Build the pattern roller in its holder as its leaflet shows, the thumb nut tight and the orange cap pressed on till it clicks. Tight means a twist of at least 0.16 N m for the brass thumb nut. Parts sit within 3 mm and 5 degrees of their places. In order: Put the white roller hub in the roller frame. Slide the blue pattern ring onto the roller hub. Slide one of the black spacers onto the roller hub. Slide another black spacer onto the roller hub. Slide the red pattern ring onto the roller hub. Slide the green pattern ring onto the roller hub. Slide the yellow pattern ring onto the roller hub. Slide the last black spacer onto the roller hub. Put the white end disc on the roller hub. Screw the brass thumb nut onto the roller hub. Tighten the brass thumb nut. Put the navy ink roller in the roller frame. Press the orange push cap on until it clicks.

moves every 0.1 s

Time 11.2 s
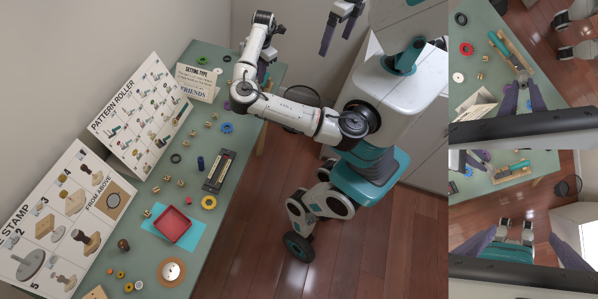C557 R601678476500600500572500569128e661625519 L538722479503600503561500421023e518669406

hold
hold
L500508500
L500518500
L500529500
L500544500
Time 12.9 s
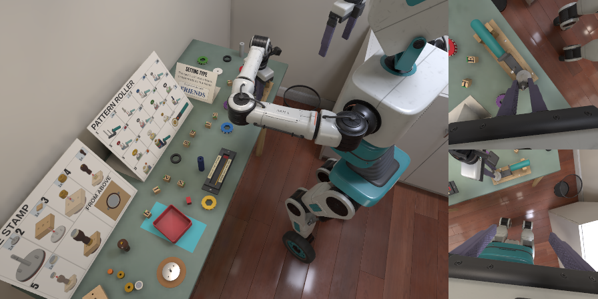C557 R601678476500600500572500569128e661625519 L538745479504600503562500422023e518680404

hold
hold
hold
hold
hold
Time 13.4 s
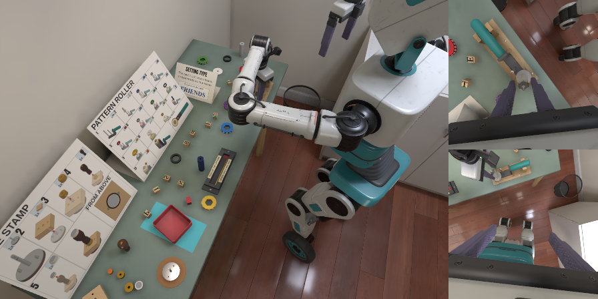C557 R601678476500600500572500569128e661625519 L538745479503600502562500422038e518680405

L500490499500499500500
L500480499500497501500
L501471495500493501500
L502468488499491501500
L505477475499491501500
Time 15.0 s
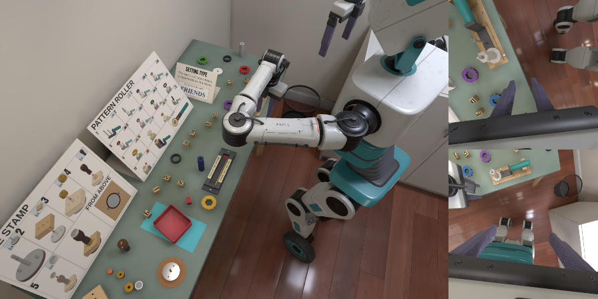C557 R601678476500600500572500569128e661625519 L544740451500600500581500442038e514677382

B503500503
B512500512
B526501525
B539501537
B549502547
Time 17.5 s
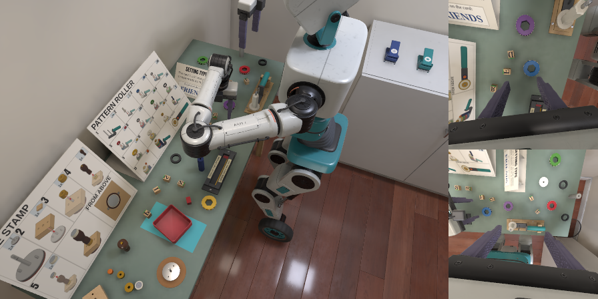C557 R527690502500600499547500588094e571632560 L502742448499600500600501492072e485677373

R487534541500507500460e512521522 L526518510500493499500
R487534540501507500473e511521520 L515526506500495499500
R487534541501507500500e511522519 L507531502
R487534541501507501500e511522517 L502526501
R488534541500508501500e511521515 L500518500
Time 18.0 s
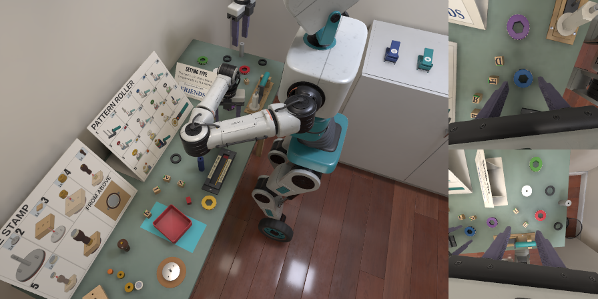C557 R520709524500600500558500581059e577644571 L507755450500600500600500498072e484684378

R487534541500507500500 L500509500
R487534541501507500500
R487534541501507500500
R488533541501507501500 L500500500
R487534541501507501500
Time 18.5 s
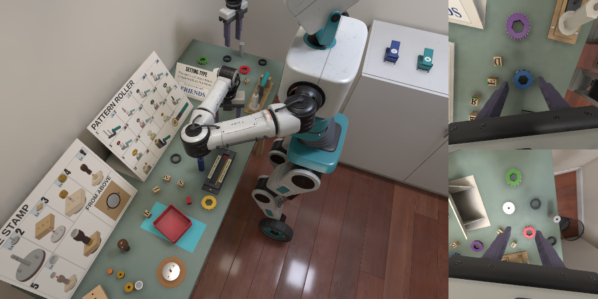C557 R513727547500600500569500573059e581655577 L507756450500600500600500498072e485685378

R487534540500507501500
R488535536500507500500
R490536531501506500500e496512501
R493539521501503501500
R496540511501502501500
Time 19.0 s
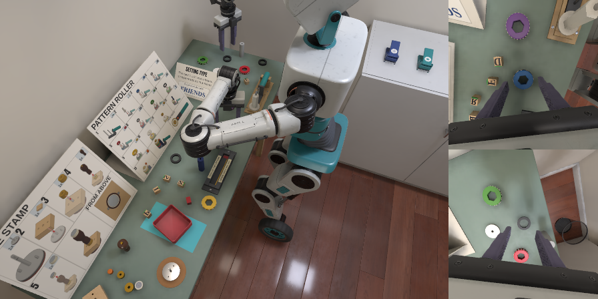C557 R508745562501600499575500566059e580664578 L507756450500600500600500498072e485685378

R499534504
R499524500
R499512499
hold
hold
hold
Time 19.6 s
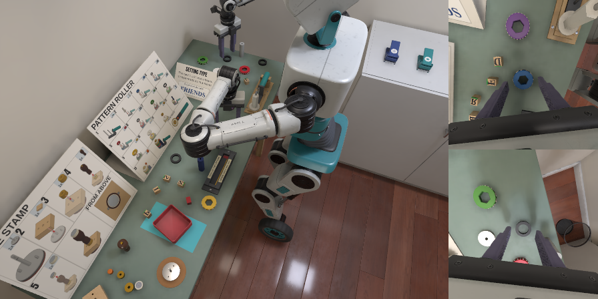C557 R507756563500600500576500565059e578669578 L507756450500600500600500498072e485685378

hold
R500510500 L500510500
R500519501 L500519500
R500520501 L499520500
R500516500500500500460 L500515500500500500460
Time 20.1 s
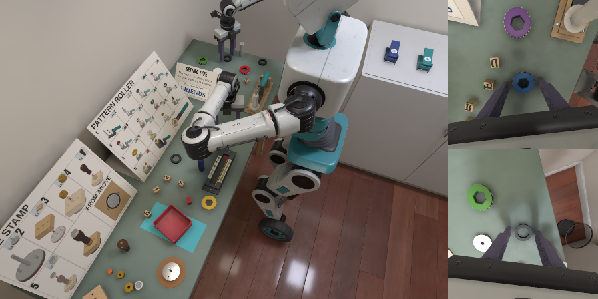C557 R507763563500600500576500565059e577671578 L507763450500600500600500498072e485688378

R501509500500500500460 L500509500500500500460
R500504500500500500460 L500504500500500500460
hold
R500500500500500500460 L500500500500500500460
R500500500500500500490 L500500500500500500490
R500500500500500500490 L500500500500500500490
R500500500500500500490 L500500500500500500490
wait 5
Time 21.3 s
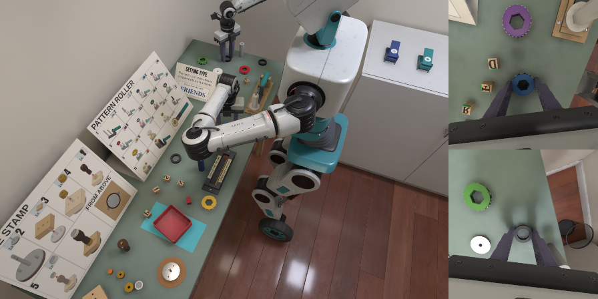C557 R507765563500600500576500565042e576673578 L507765450500600500600500497055e485690379

R500488500 L500488500
R500476500 L500475500
R500467500500504500500e506484501 L500461500500501500500
R500464500500508500500e505482500 L501452501500504500500
R500466499500513500500 L507452506500506500500
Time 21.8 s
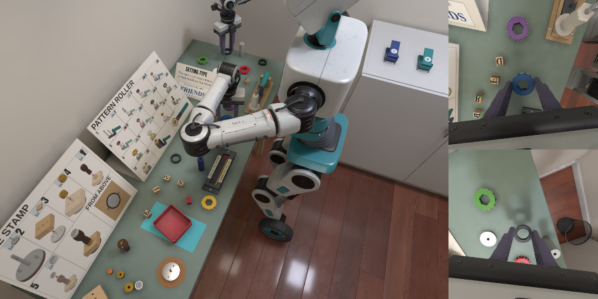C557 R507752563500600500580500560042e579667578 L507749450500600501600500495055e484682378

R501472498500517500500 L515458513499508500500e494476522
R502478496500518500500e502494500 L524466522499509500500e494478537
R504481492499518500500e502491499 L531474529499509500500e495483548
R507485487499518499500 L535482533500509500500e500488554
R508486483500518500500 L537488535501508500500e504489554
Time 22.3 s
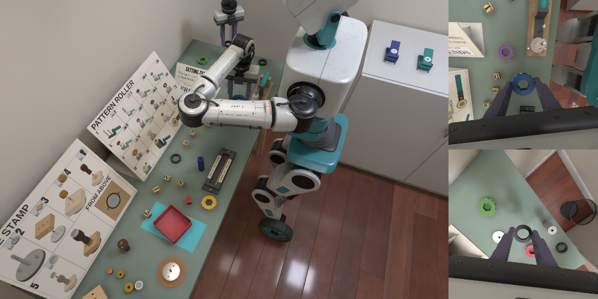C557 R509740560500600500595500531042e581661578 L521732463499600499598501479055e482672399

R509489480500518500500 L538494536501508499500
R510490478500519500500 L537499534500508499500
R509490478499519500500 L529505527500506499500
R509491478499518500500 L519510517501504500500
R510491477500518500500 L509510508
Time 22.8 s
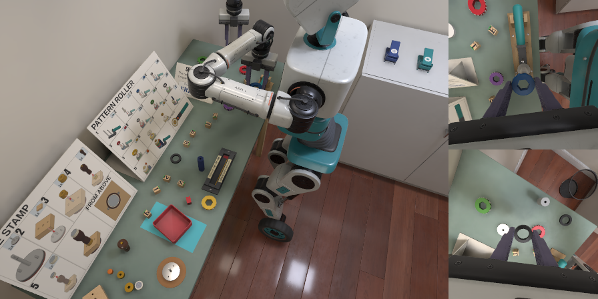C557 R514734548499600500600501496042e583658578 L538733478500600499594500467055e487670423

R510491478500518499500 L502508502
R508492483499514499500 L500505500
R505495488499510500500
R503498494500506500500
R501499498
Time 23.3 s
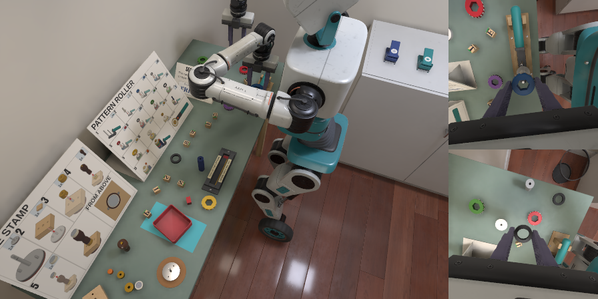C557 R518731540500600500596500473042e583655577 L538735479500600500594500467055e487672424

hold
hold
L500510500
L500520501500501500500
L500520500
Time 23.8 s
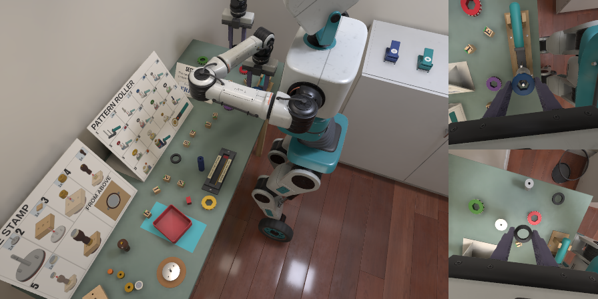C557 R518731540500600500596500473042e583655577 L538740479500600500594500466055e487674424

L500516500
L500522500
L500530500
L500535500
L500534500
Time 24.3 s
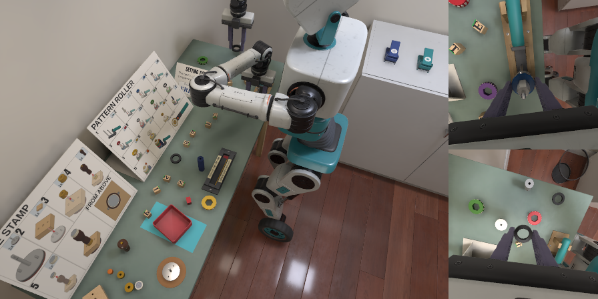C557 R518731540500600500596500473042e583655577 L538756479500600499594500466055e488681424

L500524500
L500512500
hold
hold
L500500500500500500515
hold
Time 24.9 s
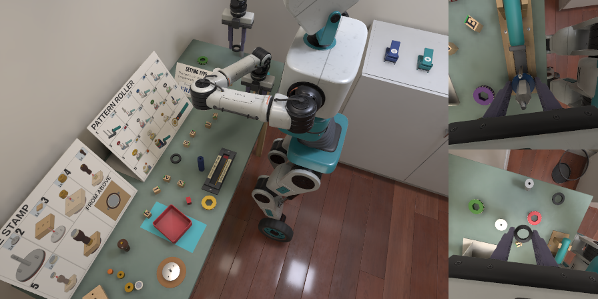C557 R518731540500600500596500473042e583655577 L538760479500600500594500466055e488685424

hold
hold
hold
hold
L500489500
L500475500
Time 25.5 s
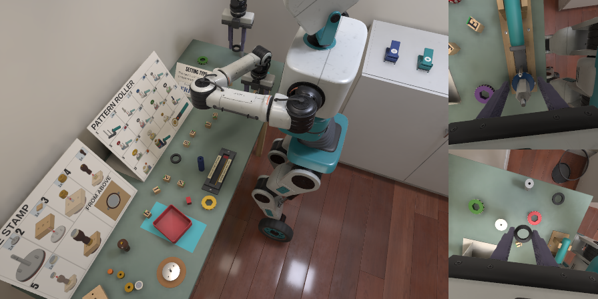C557 R518731540500600500596500473042e583655577 L538757479500600500594500466070e488684424

L500461500
L499452499500502500490
L497450498500507500500
R500500498 L493455494499512500500
R503500490 L480471483499514500500
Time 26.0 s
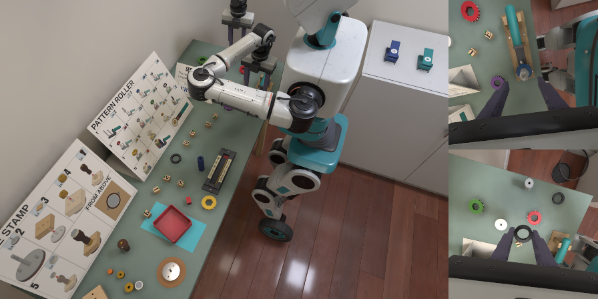C557 R518731539500600500596500473042e582655577 L536733477500600500589501455060e487671422

R506500480500501500500 L468487473500514499500
R510499466500502500500e491491494 L460497467500514499500
R514499456500502500500e486488491 L458501466499515500500
R516500452500502500500e482489489 L458504466499515501500
R516500451499502500500e479489486 L457505465499514501500
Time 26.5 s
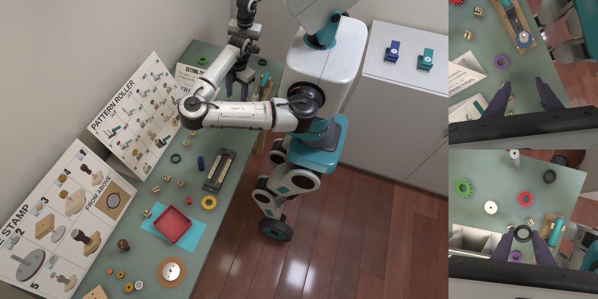C557 R525731518499600501595501470042e576651573 L514732459500600500573500432060e482673394

R516500451499503499500 L457506465500514500500
R516500451499503499500 L458506466500514500500
R516500451499502500500 L458507466499514501500
R516500451499502500500 L458507466499515501500
R516500452499503500500 L458507465500515500500
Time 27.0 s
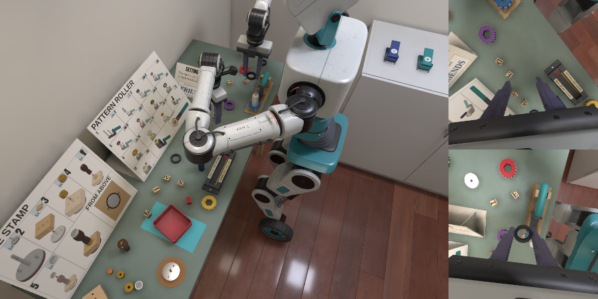C557 R534731492500600501594500465042e561644561 L491736440501600500553500415060e487677367

R515502454 L457506465500514501500
R511506466499502500500e479493473 L457506466499514501500
R507509480 L458506466499515501500
R503509492 L458507466500515501500
R501508497 L459507467500514501500
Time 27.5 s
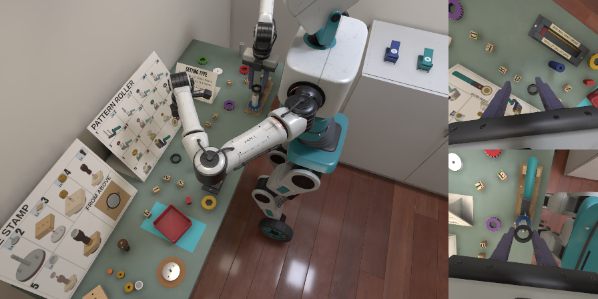C557 R538734479500600500593500463042e551642549 L468739421501600501528501404060e495678352

L462510469499513501500
L467515474499512501500
L478525483500508500500
L489533491500504500500e501505499
L496531497
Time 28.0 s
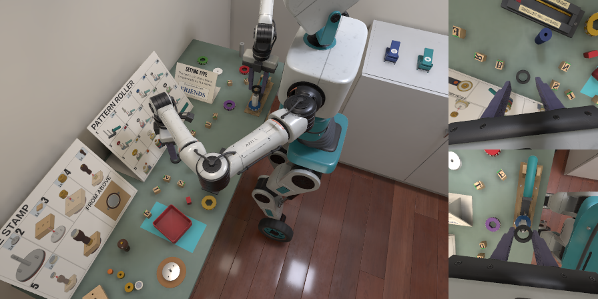C557 R538735479500600500593500463042e551643549 L455752411501600500513500401060e498681349

L499523500
L500513500500500501500
L500504500
hold
hold
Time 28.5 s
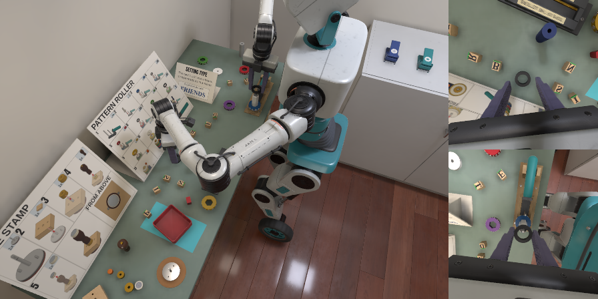C557 R538735479500600500593500463042e551643549 L455756411500600500513500401060e498682349

R500510501
R500519501
R501519500
R501516500
R500519500
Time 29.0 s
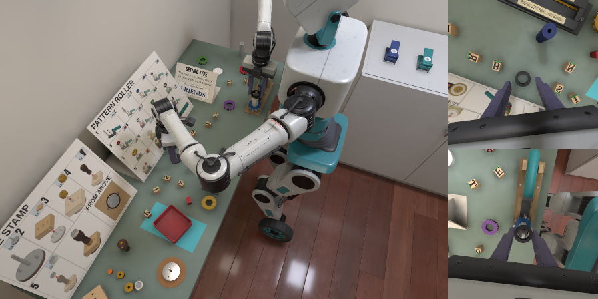C557 R538744479500600500593500463042e548646548 L455756411500600500513500401060e498682349

R500525500
R500530500e490513494
R500530500
R500521500
R499510500
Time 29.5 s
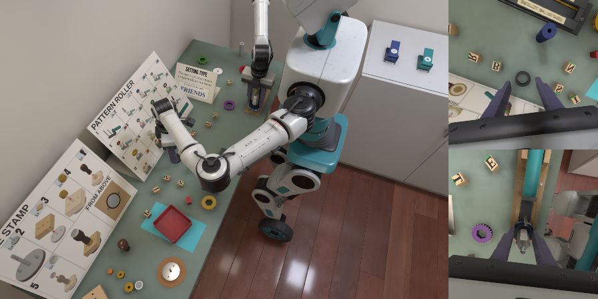C557 R538757479500600500593500463042e543654545 L455756411500600500513500401060e498682349

R499503500
R500501500
hold
hold
R500501500500500500515
hold
R500500500
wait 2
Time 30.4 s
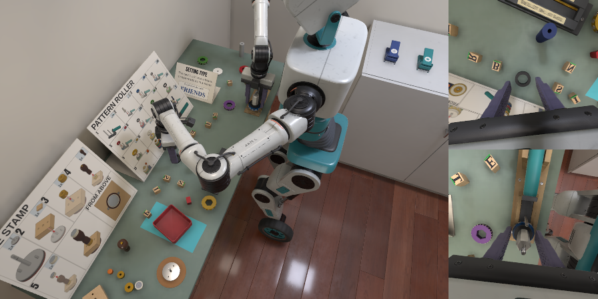C557 R538757479500600500593500463057e543654545 L455756411500600500513500401060e498682349

L500500500
hold
hold
R500488500 L500510500
R500475500 L501519501
R500461500500501500500 L501520501
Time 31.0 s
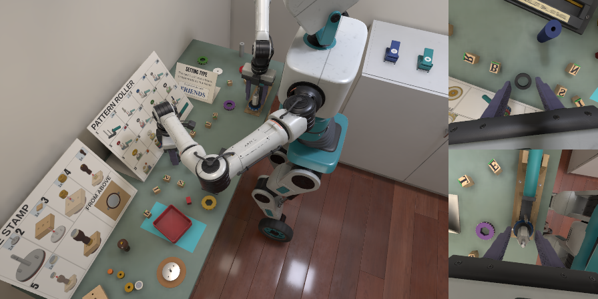C557 R538750479500600500593500463057e545651546 L456762411500600500513500401060e498684349

R500452502501501500514 L500515500500500500460
R499453509501502500500 L500509500500500500460
R498462518500503499500 L499504500500500501460
R496479534500504499500e531494530
R493494548500504499500e536504537 L500500500500500500460
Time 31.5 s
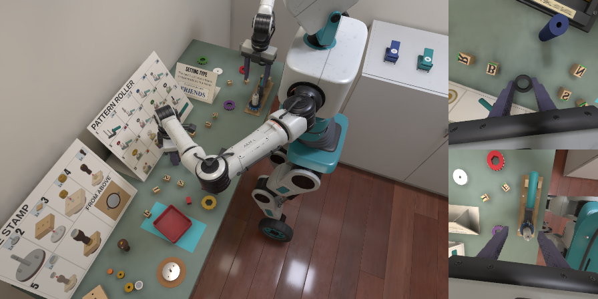C557 R537731490500600500591500458071e558642556 L456765411500600500513500401043e498685350

R492501554500503499500e538511538 L500500500500500500490
R492503555501503500500 L500500500500500500490
R492506555501504500500 L500500500500500500490
R492509554501504500500
R493513554501504500500 L500500500
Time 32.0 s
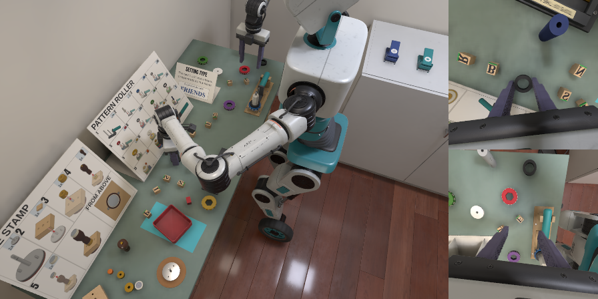C557 R532734519500600499588500452071e579650574 L456765411500600500513500401043e498685350

R492516553501503500500
R493520549501503500500e524513511
R494524541501503500500e516512507
R495530528
R497536515
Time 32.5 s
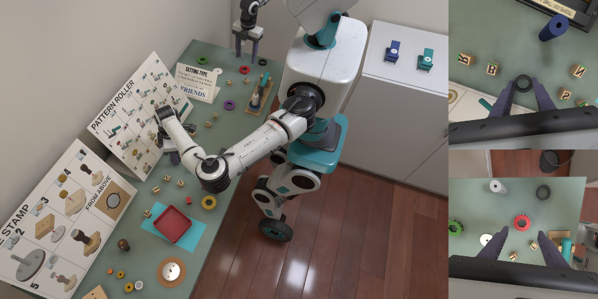C557 R529748540501600499586499449071e590659580 L456765411500600500513500401043e498685350

R499533506
R500524501
R500513499
hold
R500500500
hold
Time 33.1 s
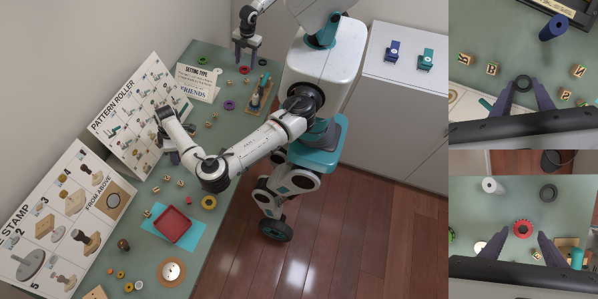C557 R529757541500600500586500449071e588664581 L456765411500600500513500401043e498685350

hold
hold
R500509500
R500518501
R500520501500501500500
R499515500500501500460
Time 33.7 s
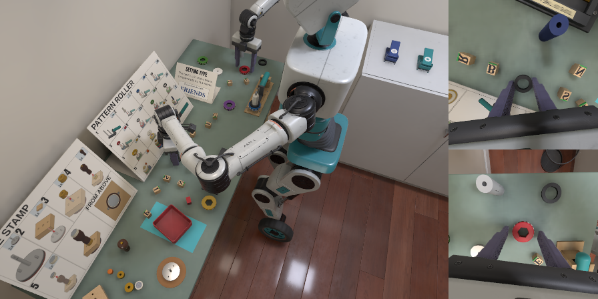C557 R529761541500600500586500448071e586666581 L456765411500600500513500401043e498685350

R500509499500500500460
R500504500500500501460
hold
R500500500500500500460
R500500500500500500490
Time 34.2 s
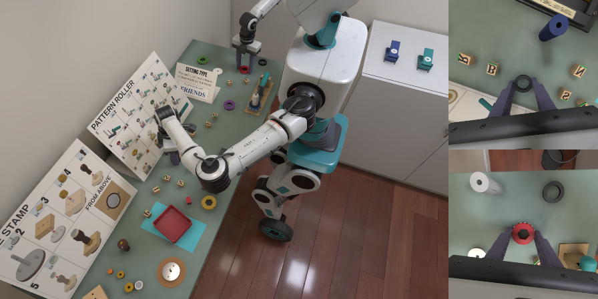C557 R529765541500600500585500448055e586667581 L456765411500600500513500401043e498685350

R500500500500500500490
R500500500500500500490
hold
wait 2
R500489500e501491499 L500489500
R500477500e504487499 L500478500
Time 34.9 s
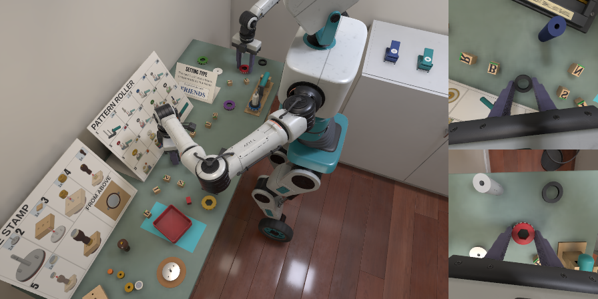C557 R529763541500600500585500448055e586666581 L456763411500600500513500401043e498685350

R500462500500499500500 L500467500500497500500
R501454498 L501462500500493499500
R502454492500498499500 L501462501500488499500
R502460483500497499500 L502468502500484500500
R504470469500497500500 L507475506499483500500
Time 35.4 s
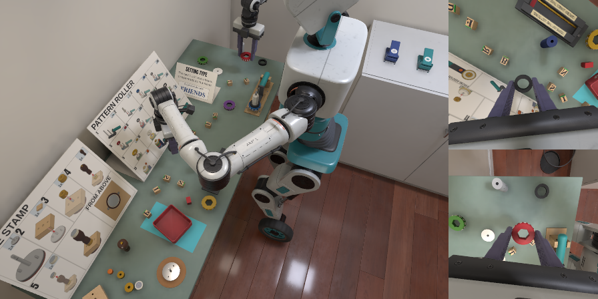C557 R530739536500600500587500451055e590658580 L456743412500600500533500406043e498680349

R506479458500497500500e480481489 L513481510499482500500
R507485452500497499500 L518487516500482500500
R507487450500497499500 L521491519501483499500
R507489449499497500500 L523493521500483499500
R507491449 L524492521500482500500
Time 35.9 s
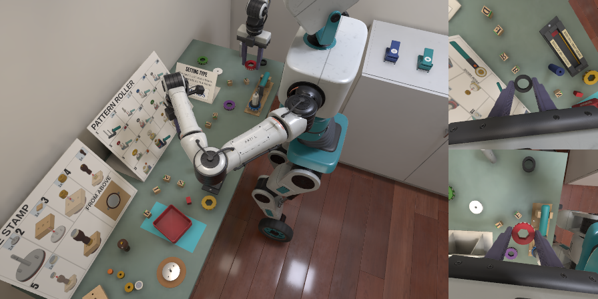C557 R534732510500600501590500456055e575648572 L467737421500600499562500422043e496678352

R507495449499498500500e466484473 L524492521500482500500
R507498449499497500500e465484468 L524493521501483499500
R507499449499497500500 L524493521501483499500
R506501452499497500500 L523493521500482500500
R505505463 L524493521500482500500e491495516
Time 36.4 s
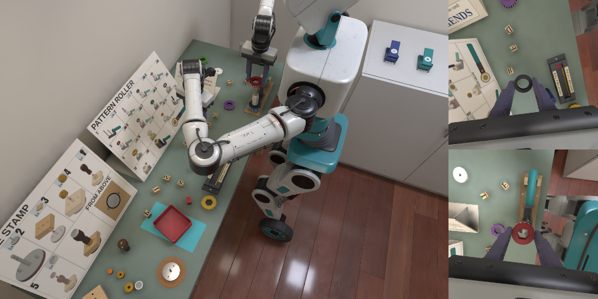C557 R538731483500600501592500460055e556641554 L480733433500600500584500446043e491677358

R503509477499499500500 L523493520500483500500e492493515
R501510490 L518494516500486500500
R500508497 L513496511500491499500
R500504500 L507498506501495499500
hold
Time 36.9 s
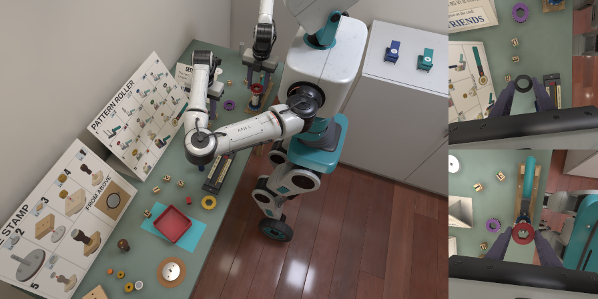C557 R538735479500600500592500460055e551642548 L487731439500600500593500463043e488675365

hold
hold
R499509500
R499518500
R500518500
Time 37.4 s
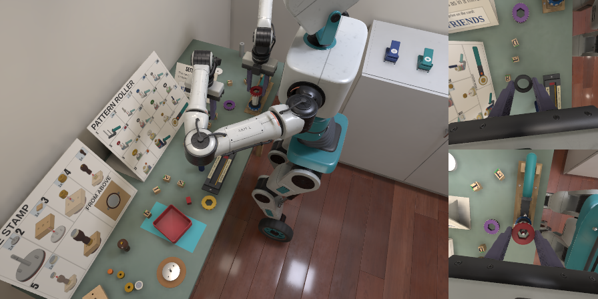C557 R538739479500600500592500460055e549644548 L487731439500600500593500463043e488675365

R500515500
R500518500
R500522500
R500526500e491510494
R500526500
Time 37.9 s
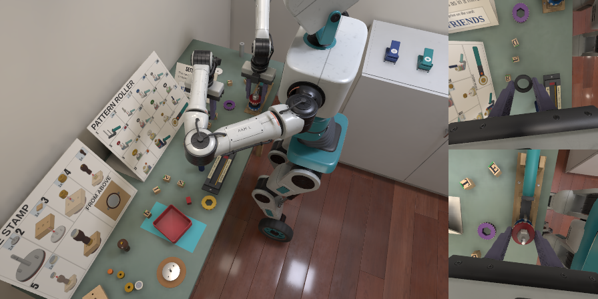C557 R538751479500600500592500460055e545649546 L487731439500600500593500463043e488675365

R500519500
R500509500
R500503500
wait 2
R500501500500500500515
hold
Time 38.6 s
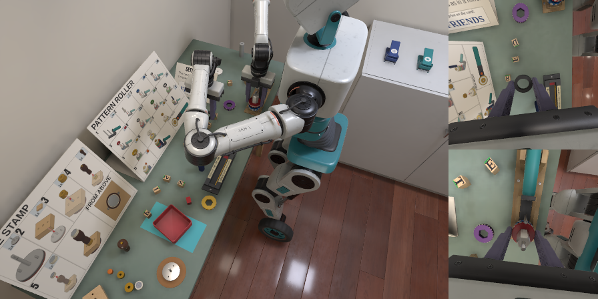C557 R538755479500600500592500460055e544652545 L487731439500600500593500463043e488675365

R500500500
hold
hold
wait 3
R500488500
R500474500
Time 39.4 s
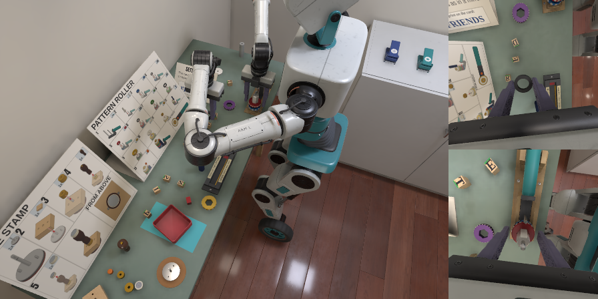C557 R538753479500600500592500460070e544651545 L487731439500600500593500463043e488675365

R500460500
R499453502500500500503
R493458510
R485470520500501499500
R476484531
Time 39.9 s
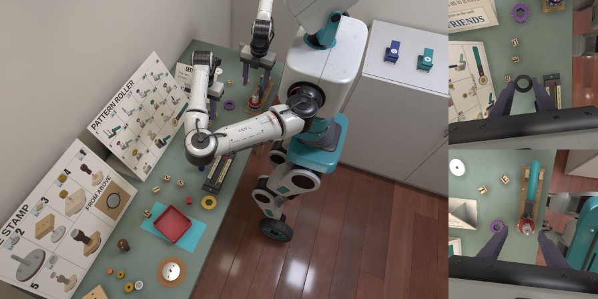C557 R535732483499600500592500460073e554642552 L487731439500600500593500463043e488675364

R470496540e518507522 L501500501
R467502544 L508500506
R466503544 L516500513
R466504544501501501500 L527500522
R467506544 L537500528
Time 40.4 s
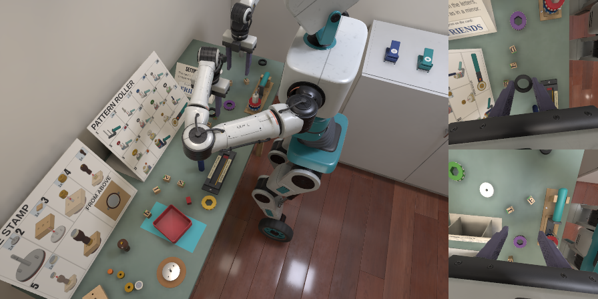C557 R517732506500600499591500459073e562648564 L494731444500600500593500463043e486674371

R467507543 L541500531
R466507543e502509505 L541500532
R467507543501501500500e498509502 L541500532
R467507543e496510501 L541500531
R466508543e493512499 L541500531
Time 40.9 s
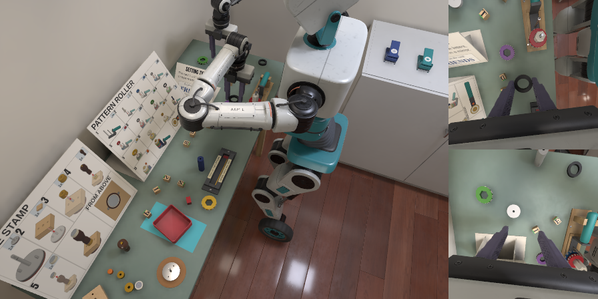C557 R499736529501600500591499458073e562654567 L516731462500600500593500463043e482673396

R466508543e490512496 L541500531
R466507543e487512493 L540500531
R467508542e485513491 L537501529
R469511538501501501500e482515488 L528505522
R473516533e482518487 L517509514
